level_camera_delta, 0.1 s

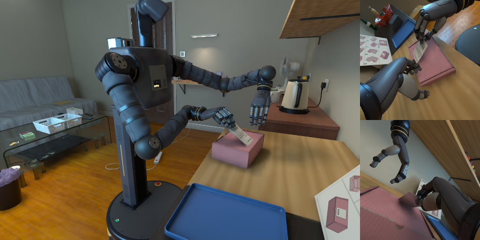R 221 274 762, 65 58 -49, 46 -82 -34, 0, tips 15 42 124, 21 54 125, 4 54 124, -12 50 121, -28 51 109. L 352 270 832, 8 99 12, 53 -14 83, 62, tips 15 -8 124, 21 -85 125, 4 -85 125, -12 -86 122, -28 -88 109. Base. Camera 1154, 0 31 95, 100 1 0

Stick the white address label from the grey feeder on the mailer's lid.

R496519504499500499500t501507497i500496498m500497499r499501500l500500500 L469505464503502498500t500500500i500500500m500500500r500500500 B500500500
